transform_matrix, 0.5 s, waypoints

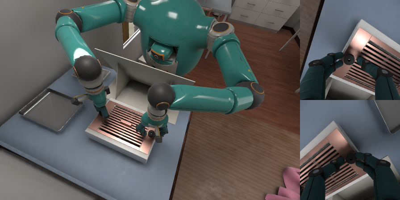R 567 -80 97, -1 0 -100, -50 -86 1, 26, tips 0 -22 145, 12 21 146, -12 21 146. L 553 141 94, 0 -1 -100, 51 -86 0, 32, tips 0 25 145, 12 -24 147, -12 -24 147. Base. Camera 784 193 606, -58 -20 -79, -44 89 10
right matrix: 0.863 -0.505 -0.014 0.567 -0.505 -0.863 -0.003 -0.080 -0.011 0.010 -1.000 0.097; gripper: 0.026; thumb: 0.000 -0.022 0.145; index: 0.012 0.021 0.146; middle: -0.012 0.021 0.146
left matrix: 0.861 0.509 -0.004 0.553 0.509 -0.861 -0.008 0.141 -0.007 0.005 -1.000 0.094; gripper: 0.032; thumb: 0.000 0.025 0.145; index: 0.012 -0.024 0.147; middle: -0.012 -0.024 0.147
base: 0.000 0.000 0.000

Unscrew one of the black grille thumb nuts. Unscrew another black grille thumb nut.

right matrix: -0.079 -0.997 -0.015 0.567 -0.997 0.080 -0.008 -0.082 0.009 0.014 -1.000 0.097; gripper: 0.031; thumb: 0.000 -0.024 0.146; index: 0.012 0.023 0.146; middle: -0.012 0.024 0.146
left matrix: 0.834 -0.552 0.000 0.550 -0.552 -0.834 -0.009 0.141 0.005 0.007 -1.000 0.094; gripper: 0.033; middle: -0.012 -0.025 0.147
